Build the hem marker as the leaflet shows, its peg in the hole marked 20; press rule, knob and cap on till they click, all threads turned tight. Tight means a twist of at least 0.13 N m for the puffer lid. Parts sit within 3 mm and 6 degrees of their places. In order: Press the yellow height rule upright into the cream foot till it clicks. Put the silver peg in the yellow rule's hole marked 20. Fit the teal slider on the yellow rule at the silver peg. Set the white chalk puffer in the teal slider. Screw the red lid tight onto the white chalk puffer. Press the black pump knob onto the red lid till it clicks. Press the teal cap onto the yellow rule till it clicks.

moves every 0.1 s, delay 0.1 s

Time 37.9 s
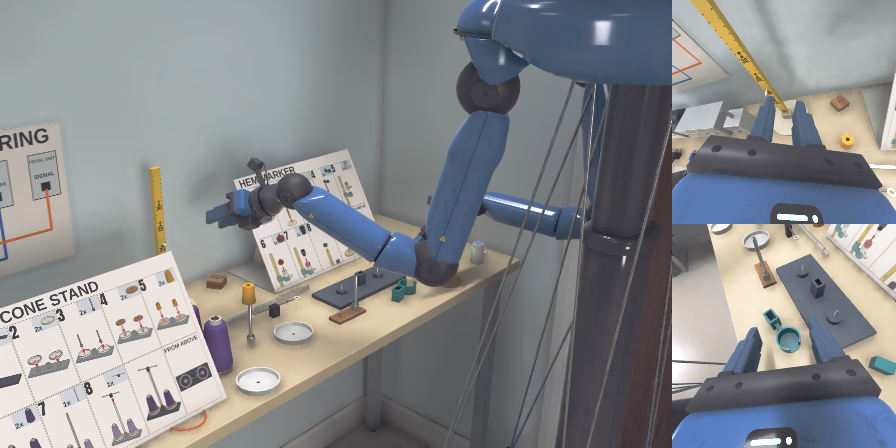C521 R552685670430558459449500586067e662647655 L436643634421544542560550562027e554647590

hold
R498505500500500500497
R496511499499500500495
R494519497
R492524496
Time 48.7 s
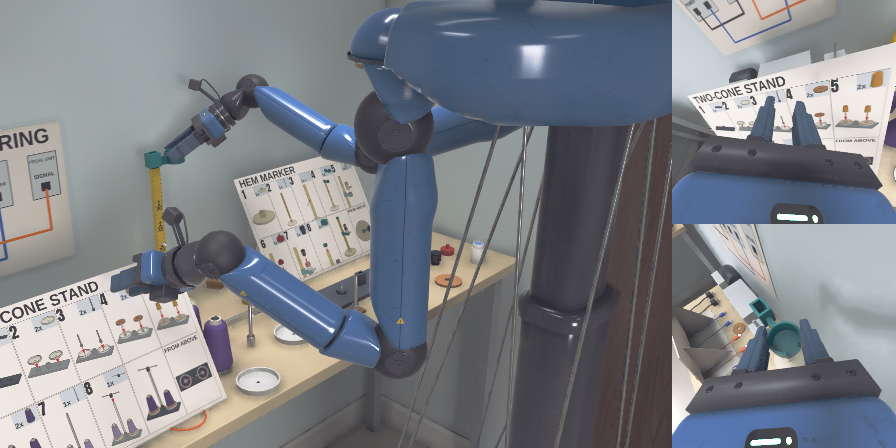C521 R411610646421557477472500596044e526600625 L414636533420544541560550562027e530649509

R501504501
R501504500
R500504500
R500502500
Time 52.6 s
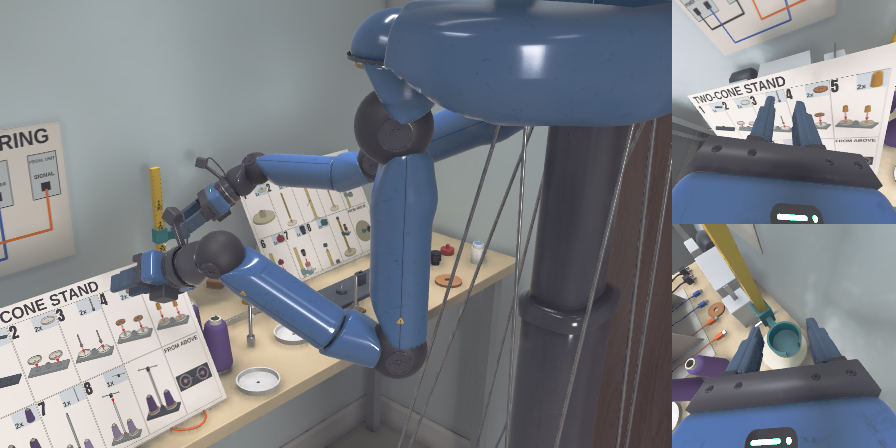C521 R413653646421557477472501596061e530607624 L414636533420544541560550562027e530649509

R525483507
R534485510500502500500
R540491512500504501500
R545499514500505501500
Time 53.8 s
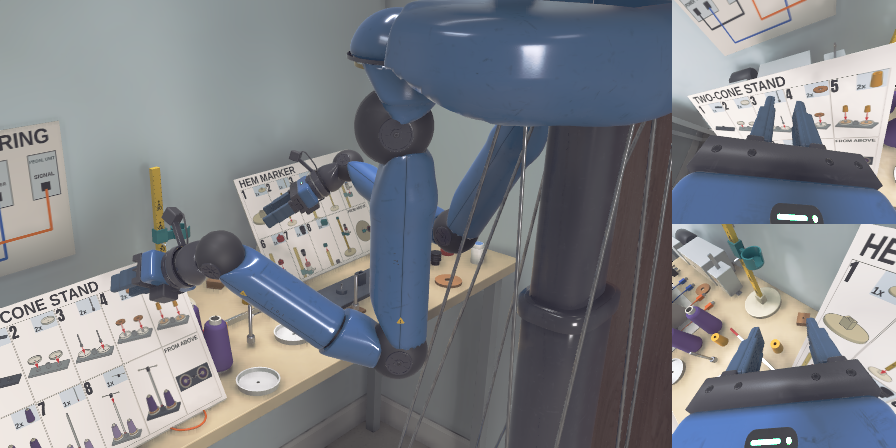C521 R468653666416554496494499600061e573642614 L414636533420544542560550562027e530649509

R548510517500506501500
R548510517500506501500
R548509517500507501497
R548509517500507501497
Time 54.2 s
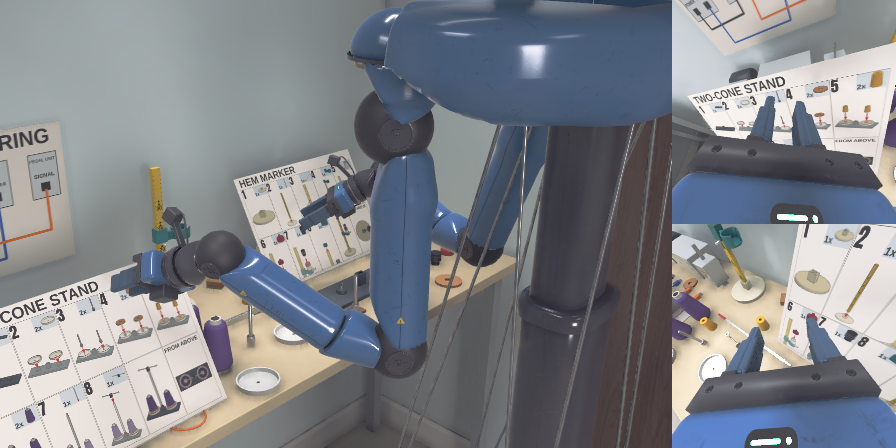C521 R492658675415553505505499600061e585646608 L414636533420544542560550562027e530649509

R548509517500506501500
R548509517500506500497
R548510517500507500500
R548510517500507501500
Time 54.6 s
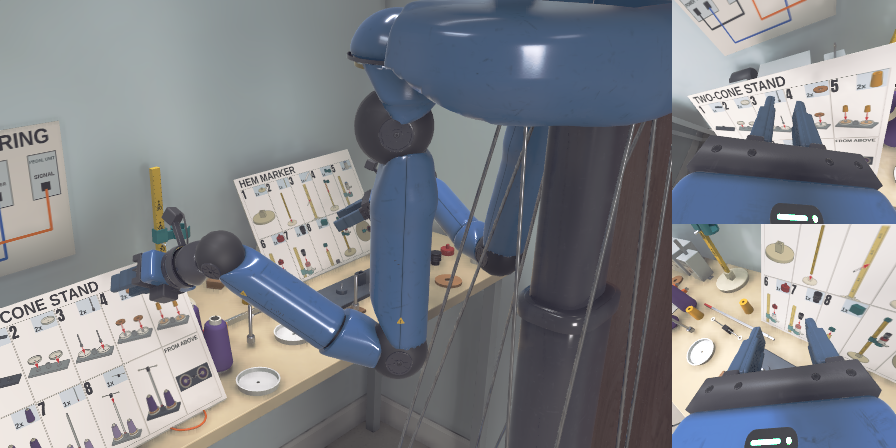C521 R513662683416552513515499599058e592648602 L414636533420544542560550562027e530649509

R548509517500507501500
R548509517501507501500
R548509518501506500500
R548509518500506500500
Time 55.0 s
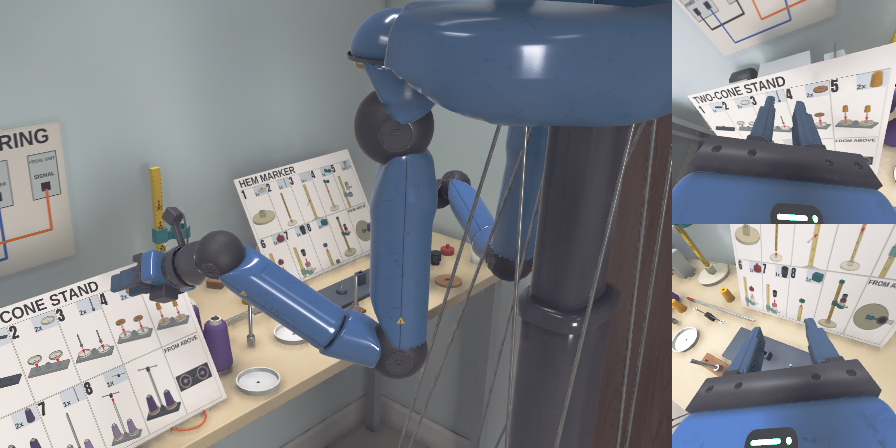C521 R532666689416550521524499597058e596649599 L414636533420544542560550562027e530649509

R548509518500507501500
R548510517500507501500
R549509517500507500500
R549509517500507500500
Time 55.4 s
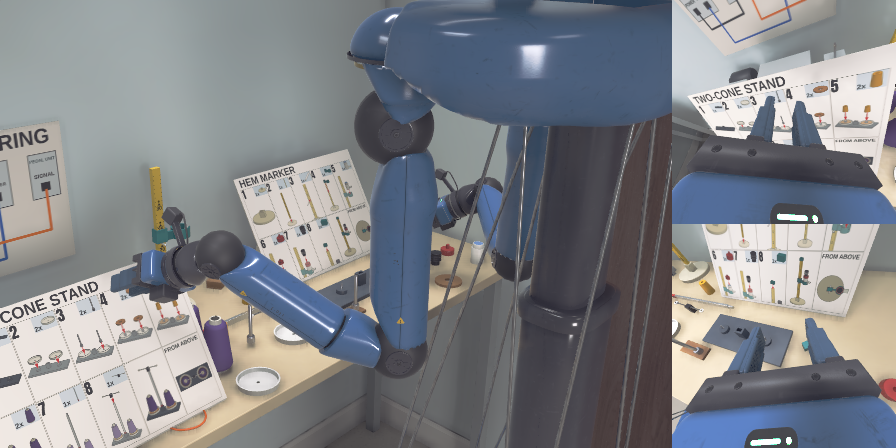C521 R557670698419549531535499594058e599649601 L414636533420544542560550562027e530649509

R548509517500507501500
R549509518500506501500
R549509518500506500500
R549509517500507500500
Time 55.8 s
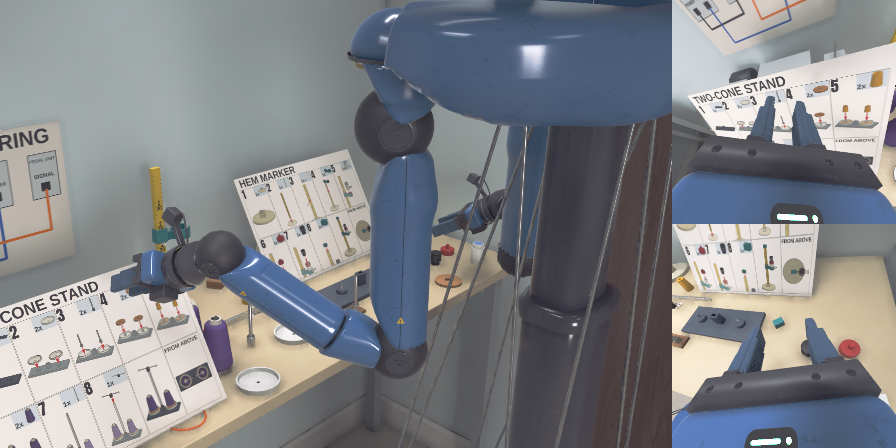C521 R579674706421548539544500590058e603647607 L414636533420544542560550562027e530649509

R548509516500507500500
R546508516500507500500
R543507515500506500500
R532506511500504500500
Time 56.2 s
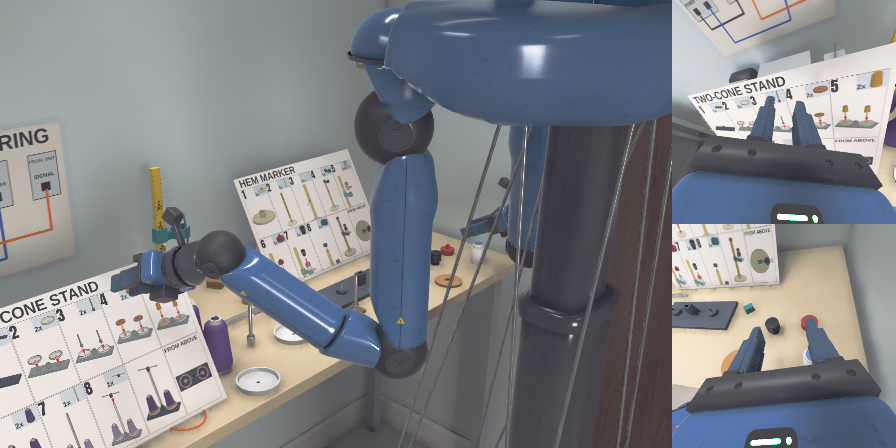C521 R597677713425547546552500585058e610645614 L414636533420544542560550562027e530649509

R520504507500503500500
R509501503
hold
hold
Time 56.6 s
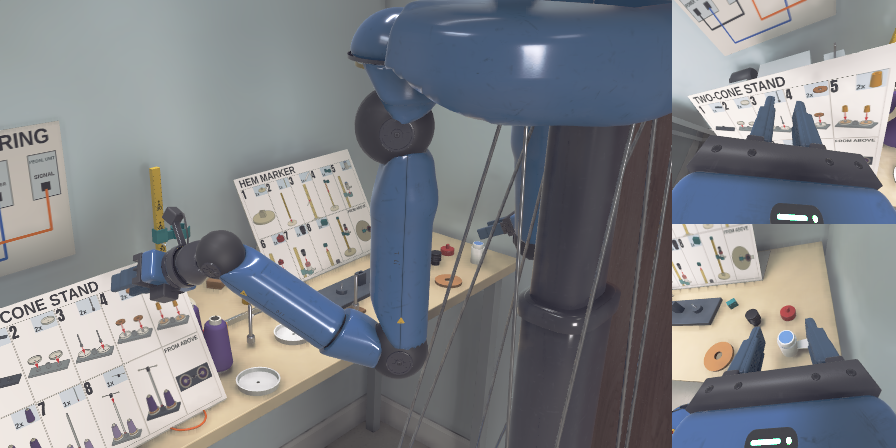C521 R605679716426547548555500584058e612644616 L414636533420544541560550562027e530649509

hold
R500500500
hold
R499503501500500500497
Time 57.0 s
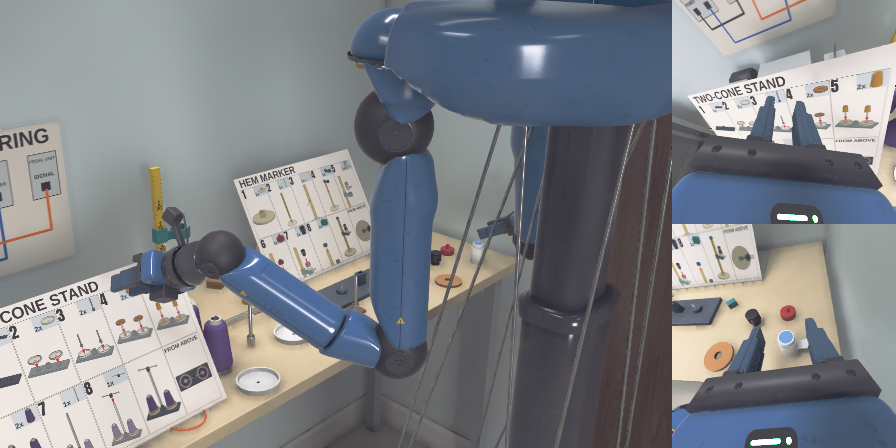C521 R604679716426547548555500584058e612644616 L414636533420544541560550562027e530649509

R497508501500500500497
R494515502
R492523504501501500500
R491525505501501500497
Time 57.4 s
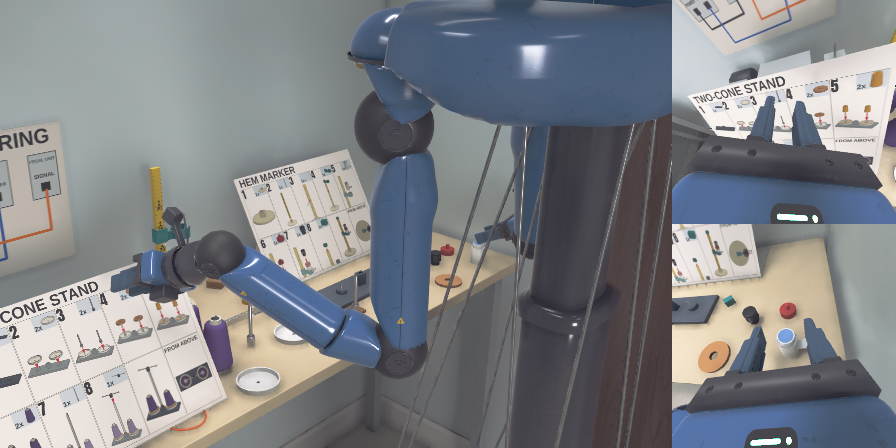C521 R602686717426547549555500583055e612644617 L414636533420544541560550562027e530649509

R492522505
R495516504
R498509502
R499504500
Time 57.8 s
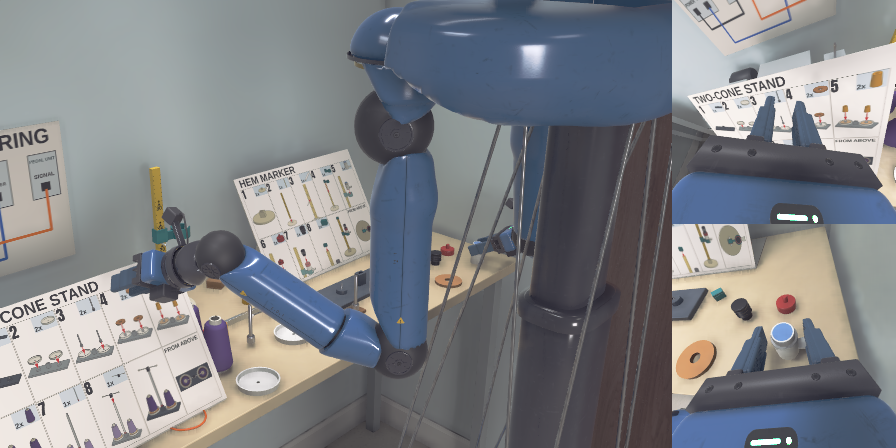C521 R599693718426546549555500583052e612643619 L414636533420544541560550562027e530649509

hold
hold
R500500500500500500460
R500500500500500500460
R500499500500500500460
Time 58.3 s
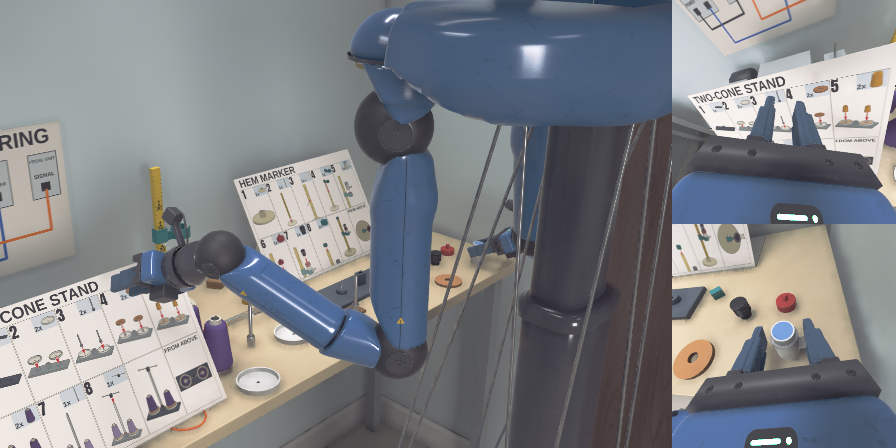C521 R599693718426547549555500583052e612643619 L414636533420544541560550562027e530649509

hold
R500500500500500500460
R500500500500500500464
hold
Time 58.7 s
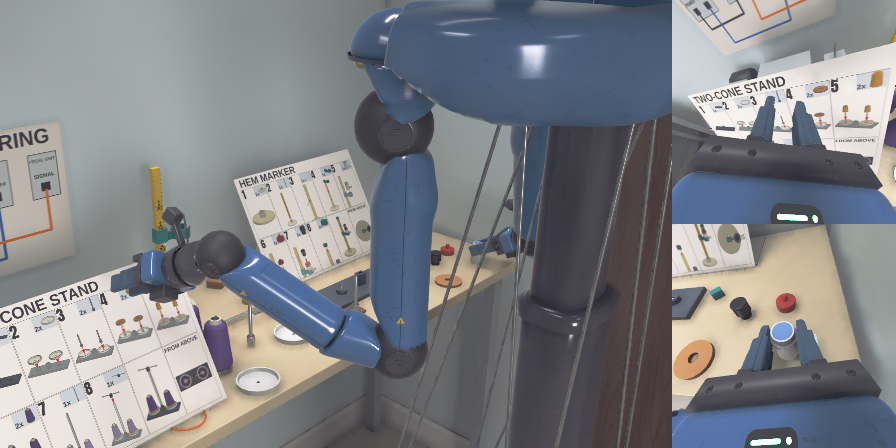C521 R599693718426547549555500583035e612643619 L414636533420544541560550562027e530649509

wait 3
R500496500
R499491500
R493485502
R484480506502500500500
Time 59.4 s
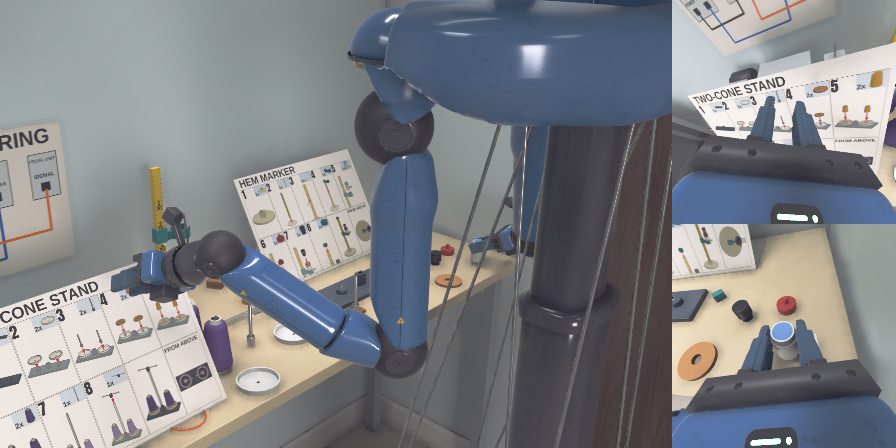C521 R598690719427547549555500583035e611643618 L414636533420544541560550562027e530649509

R469480510504501500500
R457483511505501500500
R450484510506501501500
R447484508507501502500
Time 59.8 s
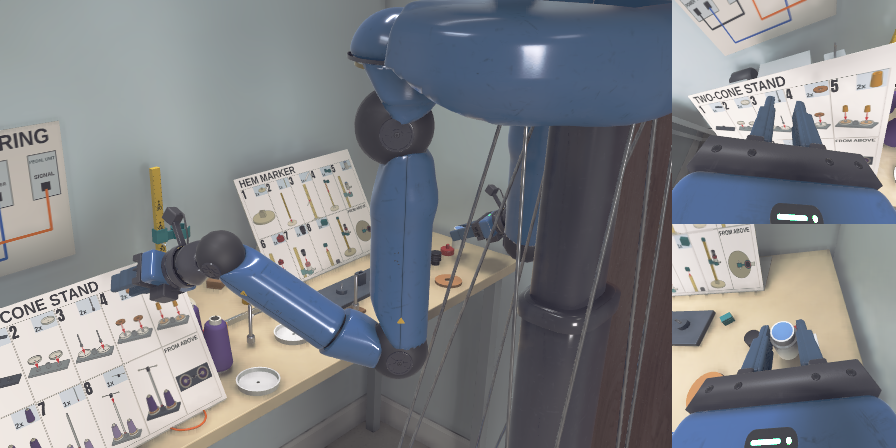C521 R577681723427542554557493582035e604645615 L414636533420544541560550562027e530649509

R447483505507501502500
R448481501507500503500
R447481498507500504500
R447483494506500504500
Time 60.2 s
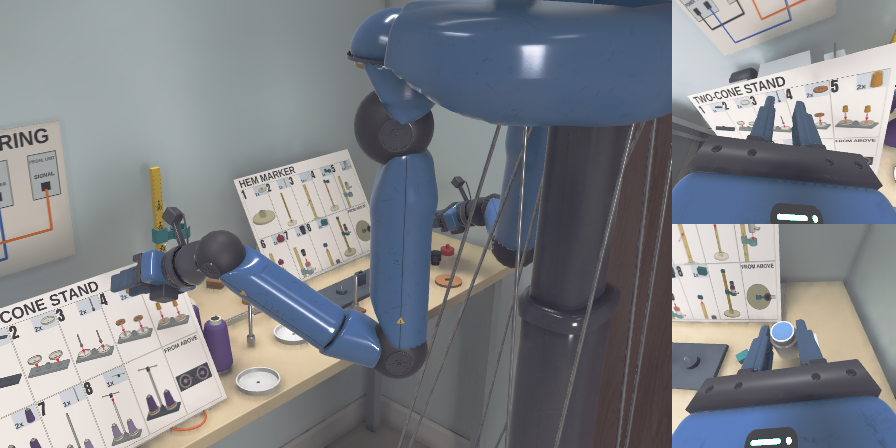C521 R557674724426535558557488581035e598647610 L414636533420544541560550562027e530649509

R447486490506500504500
R447489486506499504500
R448490482505499504500
R449490480505499504500
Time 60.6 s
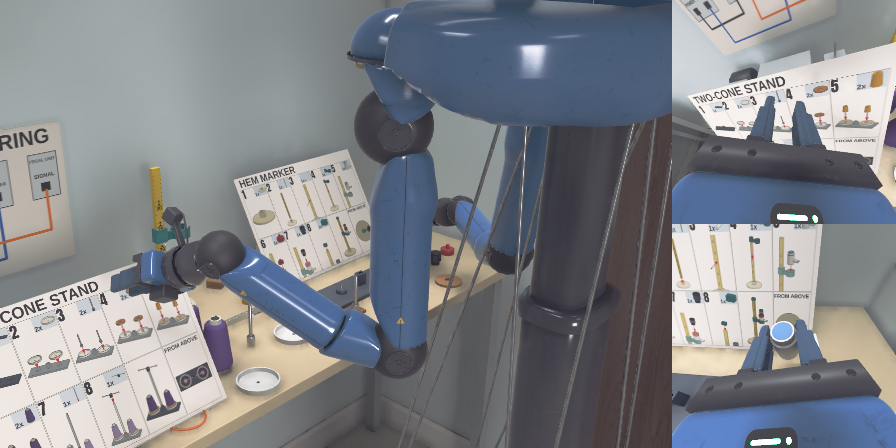C521 R533669717424525560558485580035e595648604 L414636533420544541560550562027e530649509

R450491476505498504500
R451490473505498504500
R454490470504499505500
R456489469503499506500
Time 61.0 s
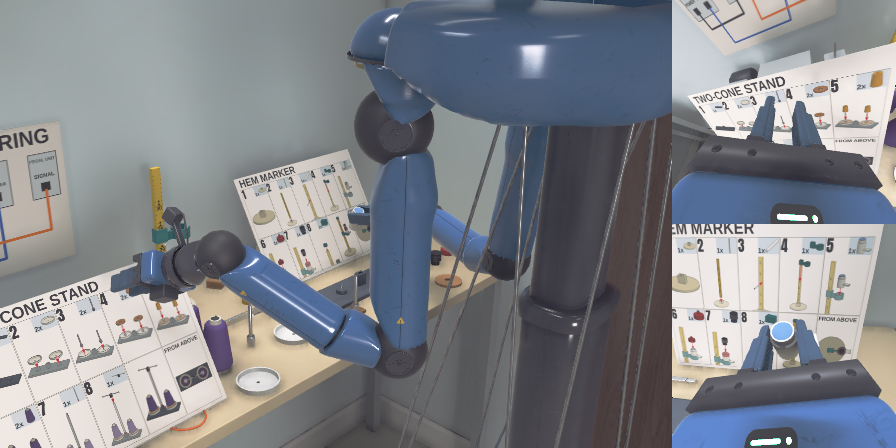C521 R509664704421515560558483580035e593649599 L414636533420544541560550562027e530649509

R456487471502500509500
R456487474501501510500
R454490475502502508500
R453492474504503504500
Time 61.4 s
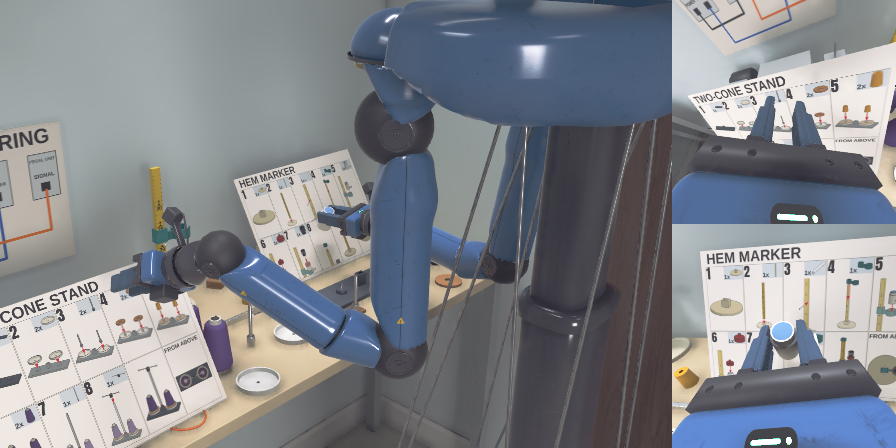C521 R488659692422503562561488578035e590649597 L414636533420544541560550562027e530649509

R456496471505504501500
R458497467506505500500
R462498463504505501500
R466500463500505502500
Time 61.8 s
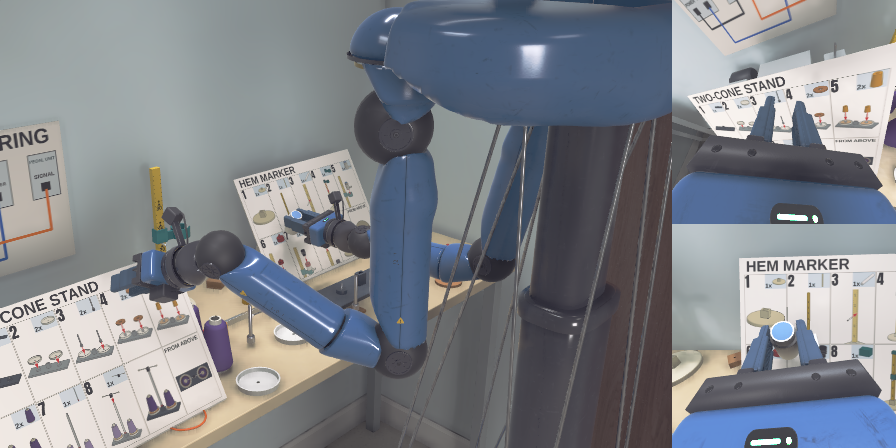C521 R471659676427498568568484572035e583648597 L414636533420544541560550562027e530649509

R469502468494504504500
R470502475490504504500
R465492483492504503500
R458481489495503501500
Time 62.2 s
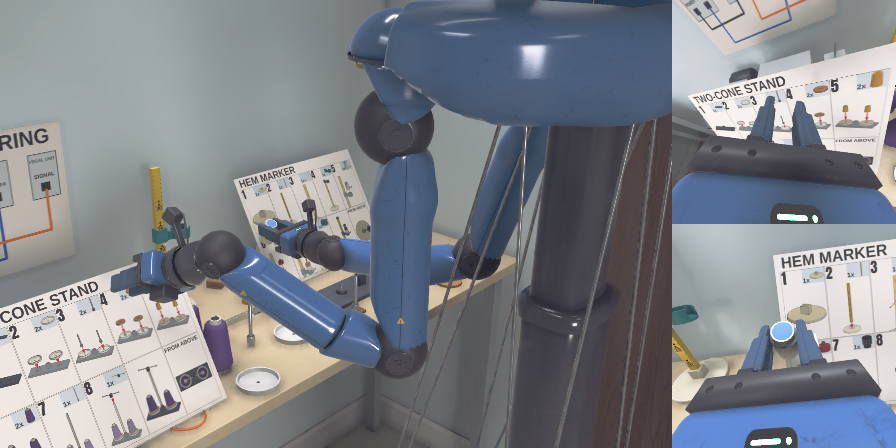C521 R456656666432502573573495568035e573645597 L414636533420544541560550562027e530649509

R455475490497502499500
R455472488498501498500
R456471485498500497500
R457471481497500497500
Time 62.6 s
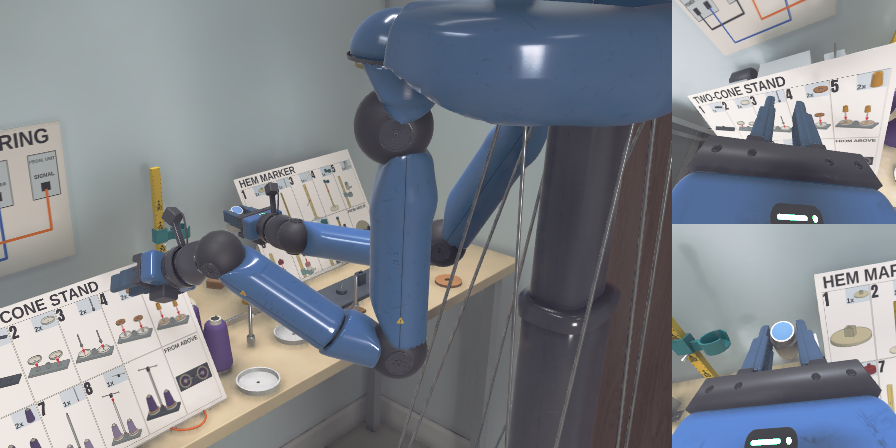C521 R436644660433507574574495567035e555638599 L414636533420544541560550562027e530649509

R459472478496500496500
R462473477495499495500
R467481481492499493500
R472491487488499492500
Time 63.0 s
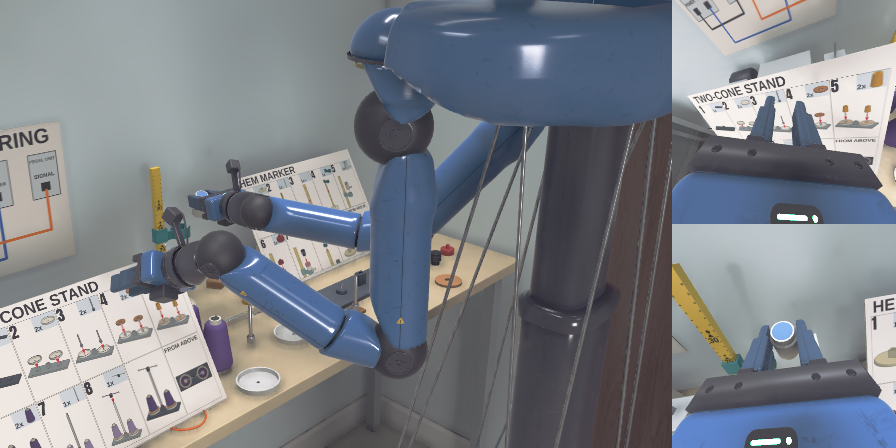C521 R420635651434521572573496568035e539627597 L414636533420544541560550562027e530649509

R479502494485498490500
R484510498483497489500
R490512498485497492500
R494512497490497495500
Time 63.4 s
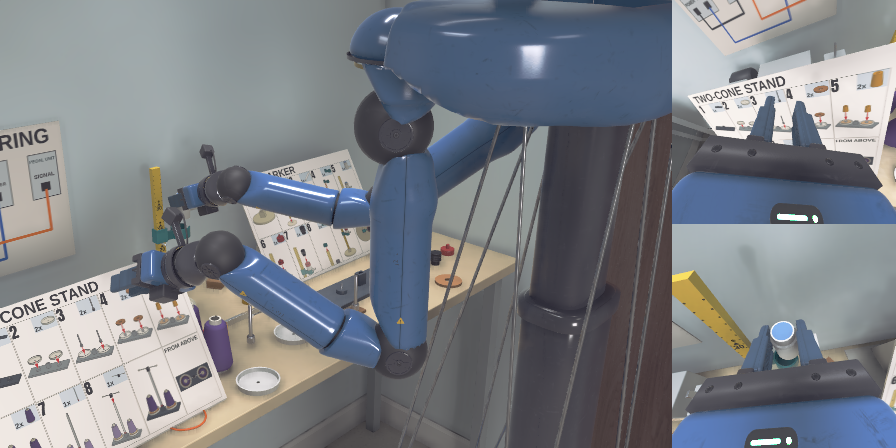C521 R413639649436545562570501571035e530618599 L414636533420544541560550562027e530649509

R497509499
R500505500
R501502500500500500500
hold
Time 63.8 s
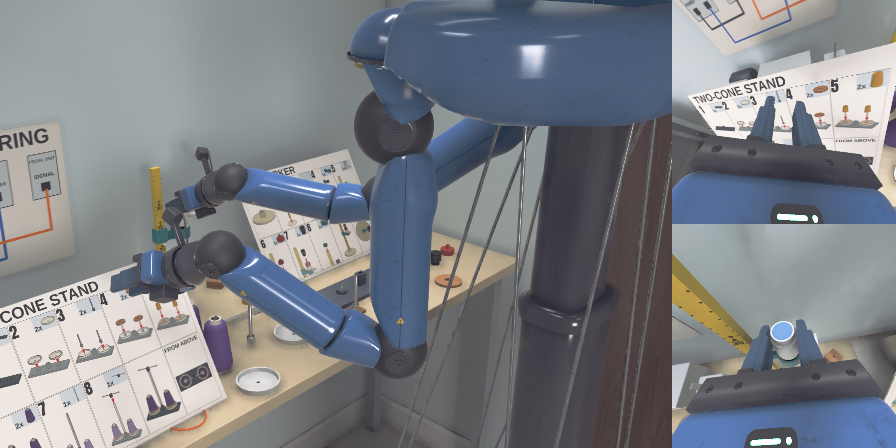C521 R413641649436547560569502572035e529617600 L414636533420544541560550562027e530649509

hold
R500500500
R500501500500501500500
R499501500500501501500
R499502500500501501500
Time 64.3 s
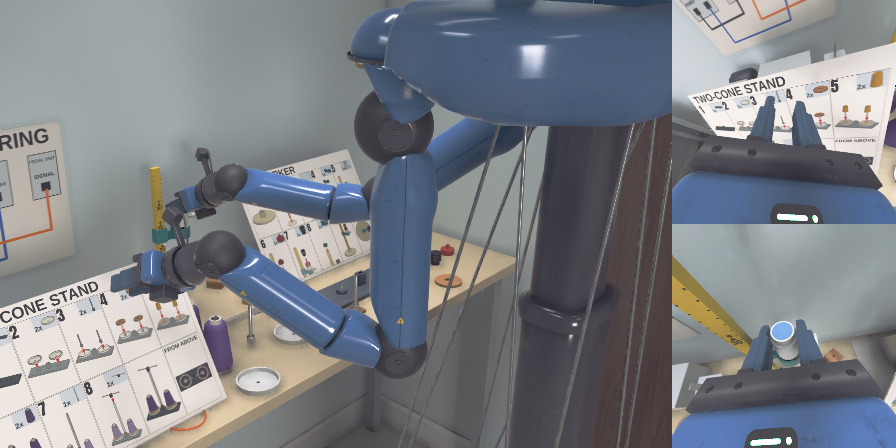C521 R412642649436547561570502572035e529617600 L414636533420544541560550562027e530649509

R500504500
R501504500
R501503500
R500502500
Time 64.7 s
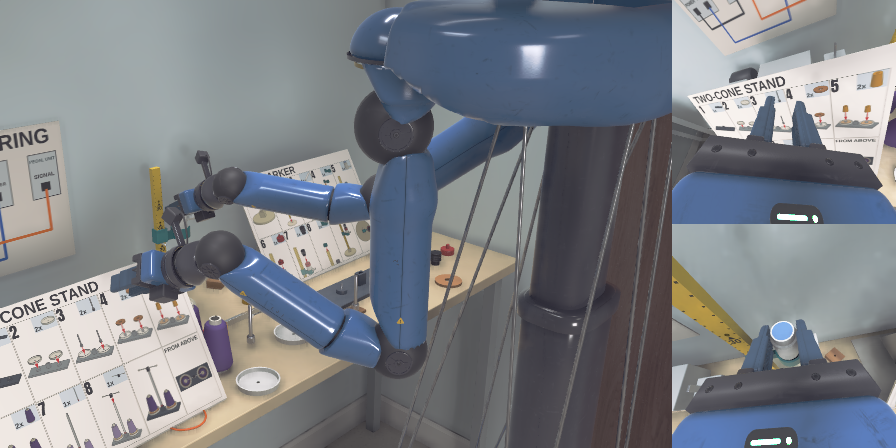C521 R412643649436547561570502571035e529616600 L414636533420544541560550562027e530649509

R500501500
hold
hold
R500502500
R500505500
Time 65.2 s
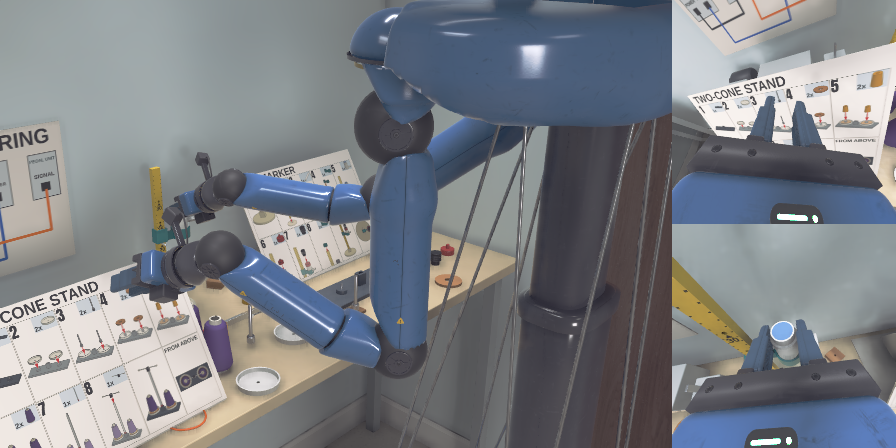C521 R412644649436546561570502571035e529616600 L414636533420544541560550562027e530649509

R500507500
R500507500
R501505500
R501503500500500500517
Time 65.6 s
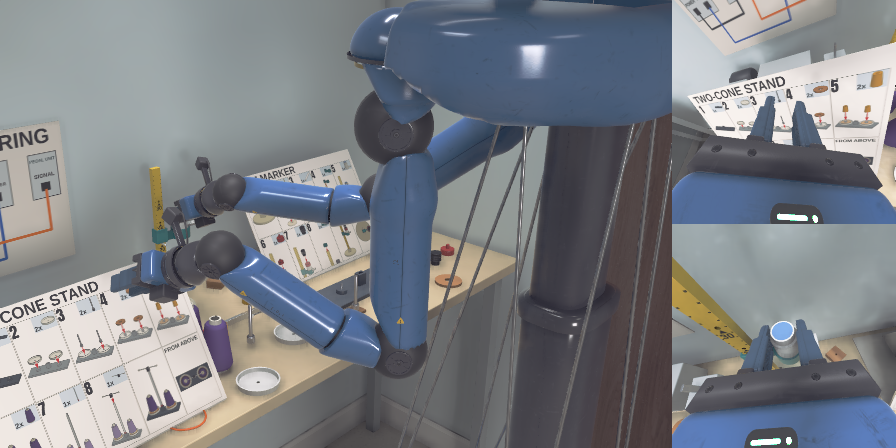C521 R412647649436547561570502571035e529616600 L414636533420544541560550562027e530649509

hold
R500500499
hold
R500500500
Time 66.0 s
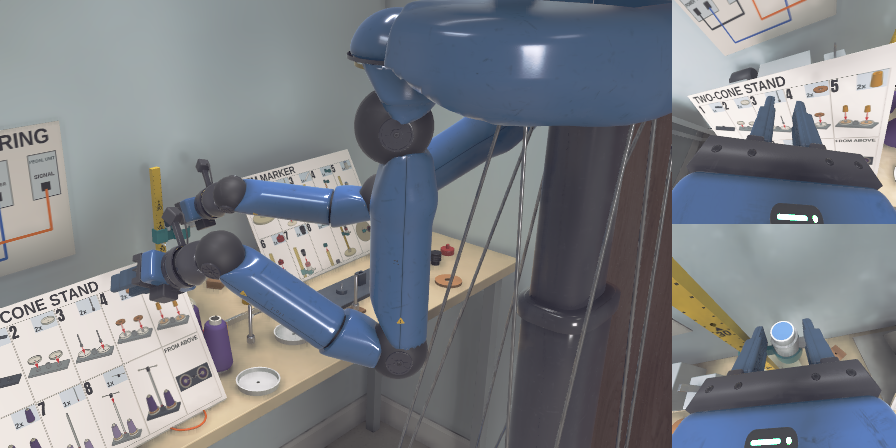C521 R412648649436547561570502571052e529616600 L414636533420544541560550562027e530649509

hold
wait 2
R503497497
R507494494
R514490489
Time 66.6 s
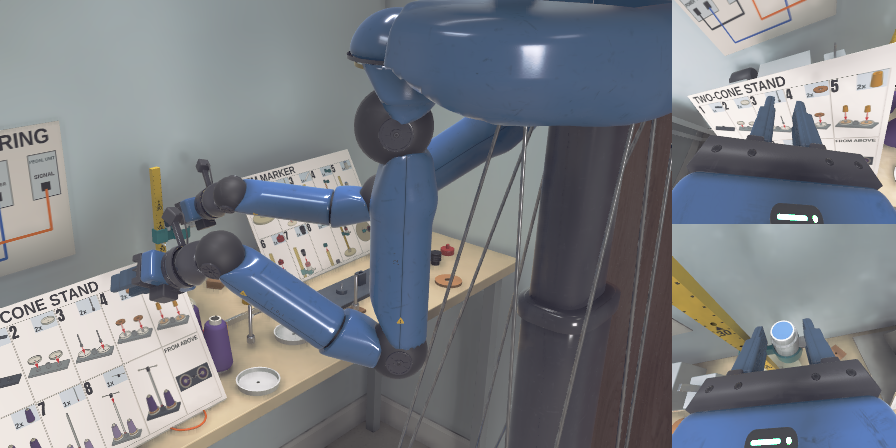C521 R413647648436547561570503571052e530618599 L414636533420544541560550562027e530649509

R521484486500501500500
R530482490500503500500
R538482498499505500500
R544485509499506499500
